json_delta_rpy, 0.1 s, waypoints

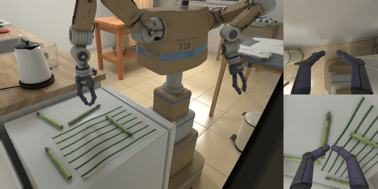R -24 -565 929, 0 1 -100, 90 45 0, 2, tips 0 -10 146, 0 8 146. L 366 115 937, 50 0 -86, 0 -100 0, 29, tips 0 23 146, 0 -23 147. Base. Camera 697 -842 1409, -66 55 -51, 63 77 2

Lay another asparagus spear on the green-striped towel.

{"right": {"position": {"x": -13.9, "y": -0.1, "z": -0.5}, "rotation": {"roll": 0.1, "pitch": 0.1, "yaw": -5.0}, "grip": 0.26, "thumb": {"thumb_x": 0.0, "thumb_y": -16.0, "thumb_z": 0.0}, "index": {"index_x": 0.0, "index_y": 17.0, "index_z": 0.0}}, "left": {"position": {"x": -0.3, "y": 0.4, "z": 0.0}, "rotation": {"roll": 0.6, "pitch": 0.2, "yaw": 0.0}, "thumb": {"thumb_x": 0.0, "thumb_y": 0.2, "thumb_z": 0.1}, "index": {"index_x": 0.0, "index_y": -0.4, "index_z": 0.1}}, "base": {"forward": 0.4, "left": -0.1, "turn_left": 0.1}}
